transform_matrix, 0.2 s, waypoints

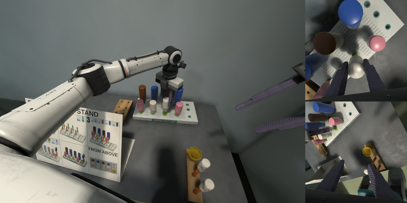R 410 -159 323, 0 50 -86, -50 -75 -43, 62. L 583 106 132, 0 0 -100, -40 -92 0, 39. Base. Head 20 44. Camera 147 28 560, 67 25 -70, 34 -94 0
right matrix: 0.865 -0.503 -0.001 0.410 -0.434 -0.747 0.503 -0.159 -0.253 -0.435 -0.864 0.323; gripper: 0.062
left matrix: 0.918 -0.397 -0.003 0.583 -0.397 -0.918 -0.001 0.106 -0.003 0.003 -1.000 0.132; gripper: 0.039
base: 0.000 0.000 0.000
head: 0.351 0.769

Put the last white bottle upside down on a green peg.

right matrix: 0.864 -0.503 -0.001 0.410 -0.434 -0.747 0.503 -0.159 -0.254 -0.435 -0.864 0.323
left matrix: 0.918 -0.397 0.000 0.583 -0.397 -0.918 -0.003 0.106 0.001 0.003 -1.000 0.106; gripper: 0.029
head: 0.349 0.770
